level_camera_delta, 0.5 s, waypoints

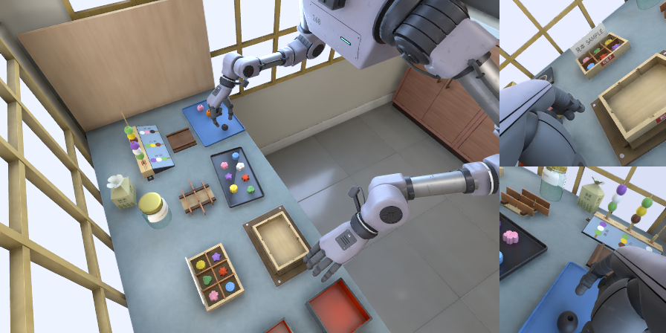R -123 800 820, 13 97 -19, -84 0 -54, 30, tips 15 15 125, 23 77 126, 5 43 74, -11 40 66, -27 38 59. L 194 747 257, 0 100 0, 89 0 47, 96, tips 15 12 123, 26 -105 124, 5 -106 125, -16 -106 122, -40 -102 103. Base. Camera 1654, -1 81 59, 100 2 0

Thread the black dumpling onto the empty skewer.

R499514499500500500496t500504500i500496500m500500500r500500500l500500500 L500500500t500500500 B500500500
